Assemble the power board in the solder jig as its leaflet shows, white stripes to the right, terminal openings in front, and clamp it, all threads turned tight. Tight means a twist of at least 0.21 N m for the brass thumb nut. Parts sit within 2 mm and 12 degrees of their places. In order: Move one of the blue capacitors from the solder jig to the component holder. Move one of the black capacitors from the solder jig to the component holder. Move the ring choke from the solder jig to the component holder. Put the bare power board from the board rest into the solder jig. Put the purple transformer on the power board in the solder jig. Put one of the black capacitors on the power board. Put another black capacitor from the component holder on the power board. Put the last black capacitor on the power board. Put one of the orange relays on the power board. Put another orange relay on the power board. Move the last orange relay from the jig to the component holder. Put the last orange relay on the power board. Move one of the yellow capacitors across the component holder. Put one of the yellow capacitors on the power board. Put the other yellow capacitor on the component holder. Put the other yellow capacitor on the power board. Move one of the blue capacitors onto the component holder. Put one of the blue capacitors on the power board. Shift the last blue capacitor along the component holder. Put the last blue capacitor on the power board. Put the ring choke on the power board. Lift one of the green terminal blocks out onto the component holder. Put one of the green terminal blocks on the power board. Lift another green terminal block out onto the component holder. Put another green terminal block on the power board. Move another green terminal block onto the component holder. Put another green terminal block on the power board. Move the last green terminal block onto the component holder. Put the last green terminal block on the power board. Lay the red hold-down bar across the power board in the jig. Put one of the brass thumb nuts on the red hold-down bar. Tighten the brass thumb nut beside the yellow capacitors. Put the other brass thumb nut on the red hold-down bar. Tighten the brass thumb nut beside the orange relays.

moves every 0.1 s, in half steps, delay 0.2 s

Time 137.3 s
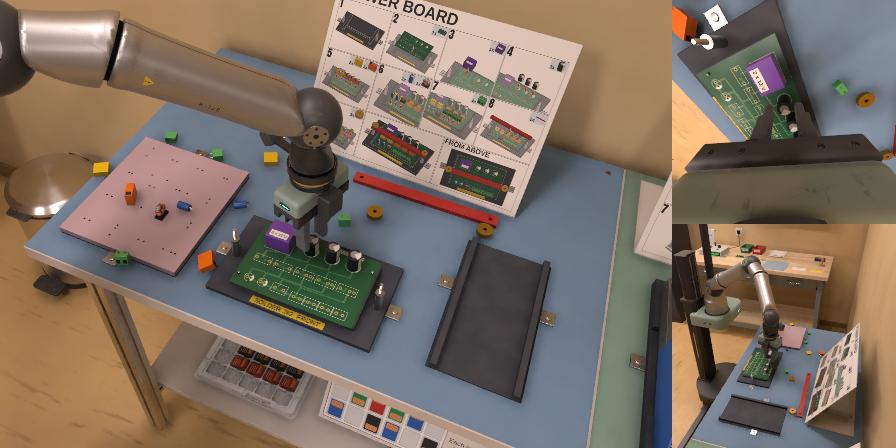C549 R498677398502600497558501581031e414586382

R461490513500428502511
R455492517498424502500e473468490
R449494518498424504500e473470490
R447494518498426504500e473468486
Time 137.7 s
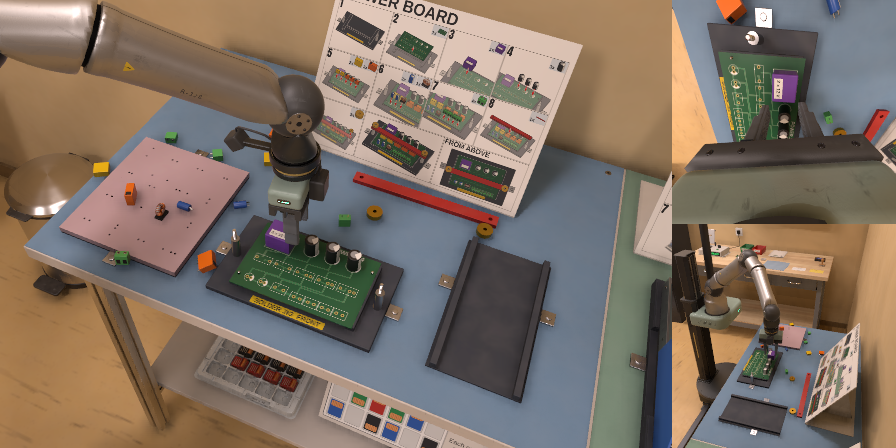C549 R491674400502600498515502599042e411580379

R445496516500426502500e473468482
R442496520500424502500
R442496520498424502500
R440498520498426502500
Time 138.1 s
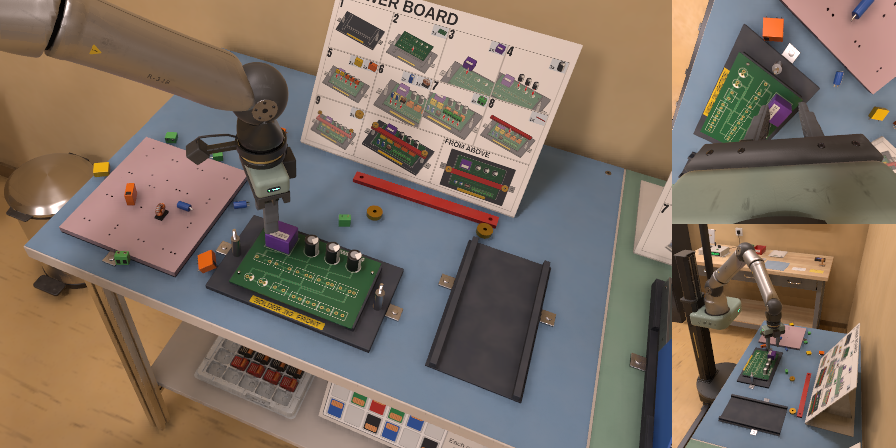C549 R478673405502600498452503588042e403572375

R438498520500426502500
R440498520500424504500
R440500520500424504500
R438500520500426502500
